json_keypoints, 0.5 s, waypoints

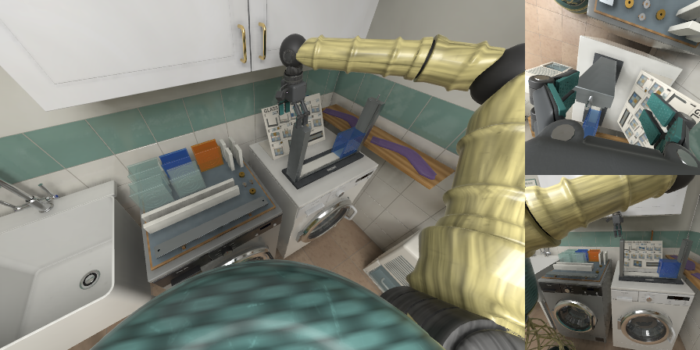R 749 -223 1214, 2 -12 -99, 93 36 -2, 105. Base. Head -8 48. Camera 128 -12 1591, 66 -9 -75, -14 -99 0
{"arm": {"points": [746.1, -208.3, 1333.4, 690.9, -245.6, 1215.7, 807.3, -200.2, 1213.0]}, "base": [0.0, 0.0, 0.000], "head": [-0.141, 0.841]}

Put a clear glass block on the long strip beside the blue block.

{"arm": {"points": [718.7, -32.7, 1259.6, 665.0, -62.8, 1139.1, 781.1, -16.6, 1140.6]}, "head": [-0.141, 0.840]}
